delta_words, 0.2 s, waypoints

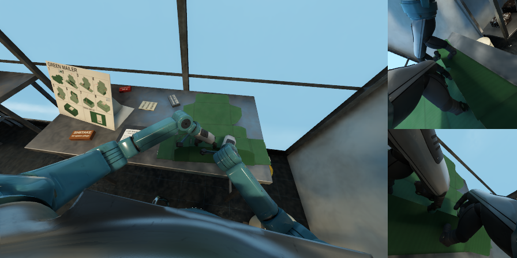R 152 566 304, 5 99 14, 47 -15 87, 29, tips 18 16 107, 16 77 108, 6 44 74. L 61 580 334, 2 99 15, -99 0 15, 50, tips 16 -2 124, 15 -91 125, 6 -44 74. Base. Head 11 53. Camera 596, 0 80 60, 100 0 0

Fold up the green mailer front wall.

R left 1 down 5 near 6 cw 1 tipright 1 open 2t501498501i500500499m499500500 L left 2 down 13 near 1 tipnear 1 tipleft 1 close 15t502495500i502504501m500500500 B500500500
